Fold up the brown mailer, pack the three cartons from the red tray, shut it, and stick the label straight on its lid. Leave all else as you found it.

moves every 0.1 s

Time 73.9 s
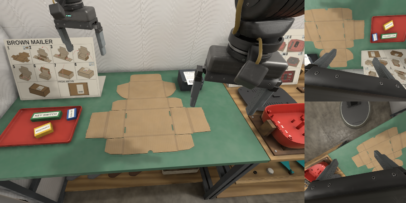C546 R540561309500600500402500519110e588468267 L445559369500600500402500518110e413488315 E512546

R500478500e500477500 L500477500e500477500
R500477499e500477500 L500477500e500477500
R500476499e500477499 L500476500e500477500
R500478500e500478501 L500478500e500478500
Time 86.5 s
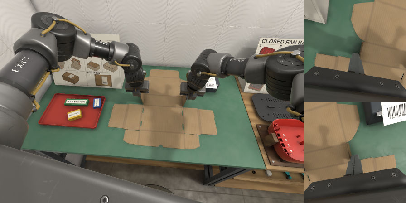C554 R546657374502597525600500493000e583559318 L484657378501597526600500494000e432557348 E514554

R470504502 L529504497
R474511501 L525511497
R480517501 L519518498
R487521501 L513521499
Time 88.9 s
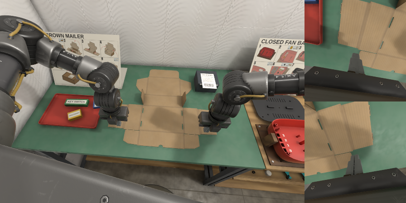C554 R563658325500600503600500493000e611554309 L461658332500600502600500493000e411557344 E514554

R501519477495500500500e501516498 L495519477
R500509491e501507499 L498509491498500500500
Re500500500
hold
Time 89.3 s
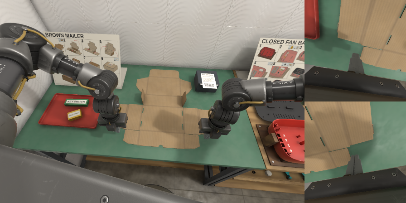C554 R563662321500600500600500493000e612558308 L461662328500600500600500494000e410561343 E514554

hold
hold
R500500500
R500500499
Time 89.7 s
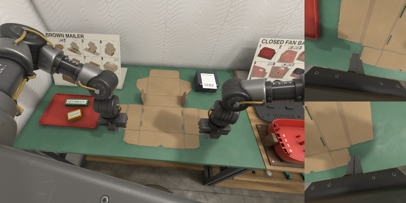C554 R563662321500600500600500493000e612558308 L461662328500600500600500493000e411561343 E514554

hold
hold
hold
R499515500 L503514499
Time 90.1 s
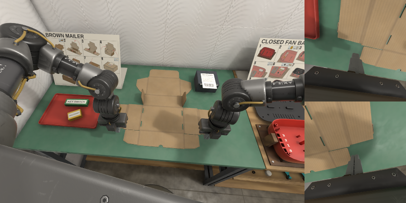C554 R563662321500600500600500493000e612558308 L461662328500600500600500493000e411561343 E514554

R498528499 L505527498
R499527499 L504528498
R499516500 L503517500501500500500
R498509500 L503509500
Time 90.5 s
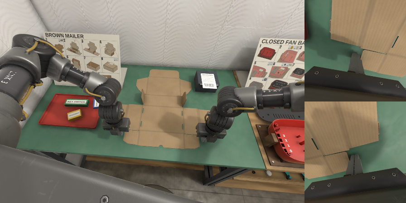C554 R563671321500600500600500493000e610565307 L462671327500600500600500494000e413568342 E514554

R496506499 L503505499
R495503500 L505503499
R492502501500499501500 L507503499
R491502501 L509503499
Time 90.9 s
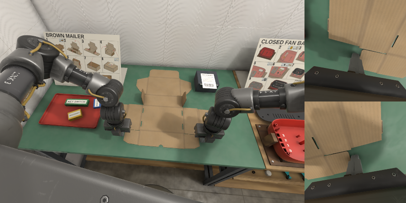C554 R561672321500600500600500494000e609567309 L464672327499600501600501493000e415570344 E514554

R492502501500500501500 L510503499
R494501500 L509501499
R496498500 L506499500e504497502
R496491500e500491502 L507492500
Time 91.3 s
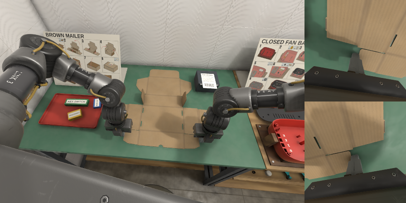C554 R560671321501600500600499494000e608566309 L465671327498600500600502493000e417569344 E514554

R495483500 L508484500
R491478501 L510477499
R490478500 L509478498
R498487500 L501487499
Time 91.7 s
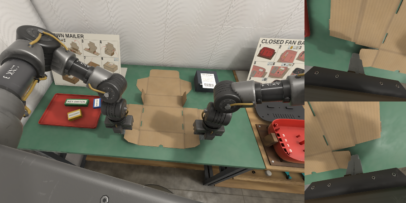C554 R559663321501600500600499494000e607561310 L467663327499600501600501493000e418564345 E514554

R507500499 L492500501
R511516499 L489515501
R508524500 L493524501
R499520500 L501520499
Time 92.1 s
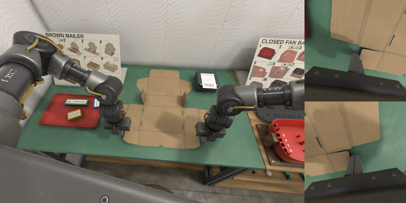C554 R562670321500600500600500494000e610564308 L463670327500600500600500494000e414567344 E514554

R492509501 L508510499
R490497501 L510497499
R493490500 L508490499
R490482500 L511482499
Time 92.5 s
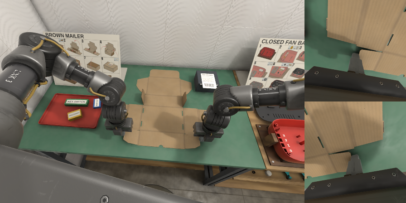C554 R560669321501600500600499493000e608565309 L466669327499600500600501494000e417568344 E514554

R486478500 L514477499
R481477501e489482508 L519476499
R477479502 L522479499
R473486502 L528486498e526489506
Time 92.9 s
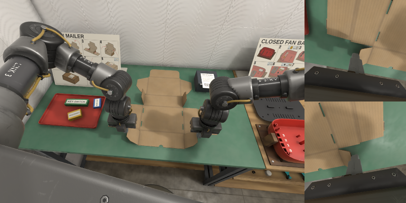C554 R553659322501600501600499493000e604558312 L472659327499600501600501493000e422562347 E514554

R469493502 L531493498e531494505
R468498503 L533497498e533498504
R468498503 L532498498e532501502
R471504502 L530504497e531506500
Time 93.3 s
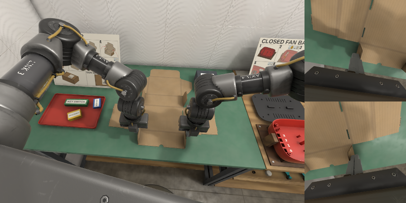C554 R541658322500600500600500494000e594558315 L484658326500600500600500493000e435560348 E514554

R474511501 L525511497e527509499
R480517501 L519518498
R487521501 L513521500
R493521501 L507521500
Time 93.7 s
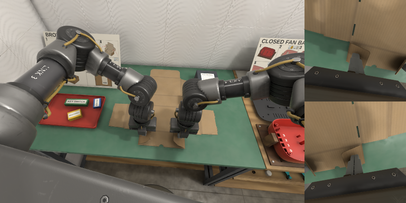C554 R533665323500600500600500494000e585563317 L492665325500600500600500494000e444565348 E514554

R498519501 L502518500
R500512500 L500512499
R501502500 L499503500
R502486499 L498487500
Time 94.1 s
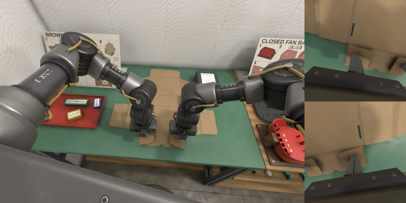C554 R533668323500600500600500494000e584567316 L492668325500600500600500494000e444569347 E514554

R505474499 L495473500
R510469499 L491469501
R515472498 L485473501
R517474499 L483475501
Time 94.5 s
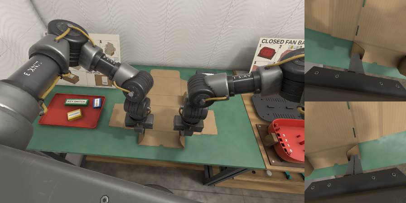C554 R538657322500600500600500494000e589559317 L487657326500600501600500494000e440561348 E514554

R517477499 L483476502
R511485499 L489485501
hold
L499499500
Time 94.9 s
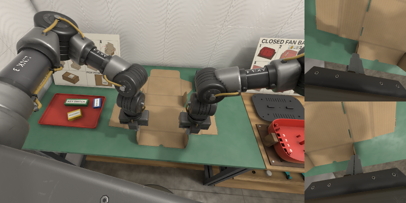C554 R541652322500600500600500494000e595554316 L484652326500600500600500494000e435556349 E514554

hold
hold
hold
hold
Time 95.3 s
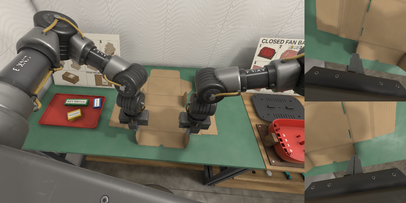C554 R541652322500600500600500494000e594554316 L484652326500600500600500494000e435556349 E514554

R499499500500502500515 L500500499501500500515
R493497499500515500500 L500498497505500499500
R486494499500529500525e487499504 L499495494509500499530
R482492498500538500500 L498494491511500499500e523493500
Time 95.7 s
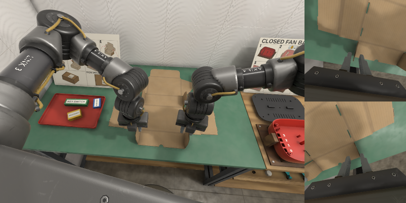C554 R538650322500600500595500468031e592554316 L483650324501600508600500494030e437555349 E514554

R481492498500540500518 L498496490513501499512e535489501
R483497498499539500500 L498505491514501500500e548496497
R485502498499539500521e483501504 L500516492515500499492e559507492
R487507498500539500500e484501503 L502524496513500499500e552519490
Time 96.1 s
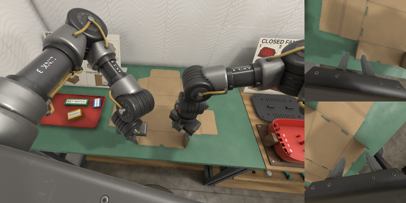C554 R531650321500600500564500423066e586555318 L483654321502596528600500493034e454554348 E514554

R488510499500539500522 L503528500510500499478
R488514498500539500500 L503528504
R488516498500538500518 L503525507502500500486
R490518499500533500500 L503515506
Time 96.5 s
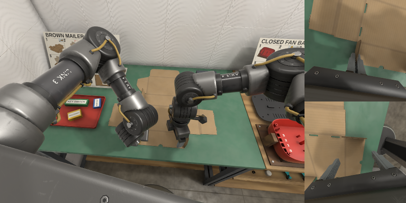C554 R526655320500600500517500401098e582560318 L484664323502594534600500493003e462565346 E514554

R493520499500527500500 L503507502
R496523500500519500500 L503507501
R498525501500511500500
R499527501
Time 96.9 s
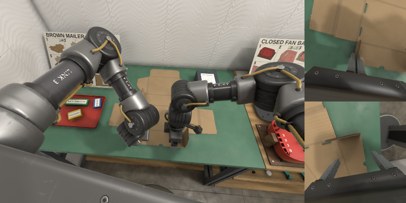C554 R525665320500600500493500400098e579569317 L485664323501594534600501493002e462565346 E514554

R500525501500501500500
R500516501e498509498
R501507501e499501500 L502507501499500499500
L502506502495500499500
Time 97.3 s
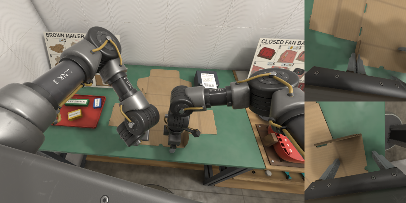C554 R525670320500600500493500400098e578574317 L485663323501594534600501493002e462564346 E514554

L502504503490500500500
L502501505483500501500
L501499506478500501500
L501499507476500501500
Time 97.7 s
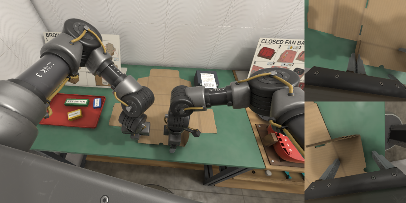C554 R525670320500600500493500400098e578573317 L485662325500599514600501493002e449561349 E514554

R500500502500500500497 L501498508476500501500
R500500502500500500497 L501499508477500501500
R500501503 L502500509477499501500
R500501505499500500490 L502500509477500501500
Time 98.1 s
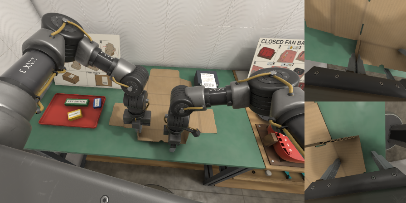C554 R525670321500600500493500400088e578573317 L485659328498599485600501493002e438557349 E514554

R501501507499500500477 L501501509477500501500e499503500
R501500509 L501502509477500501500e507505500
R501501508500500500489 L501504509478500502500
R501501508 L501505509479500502500
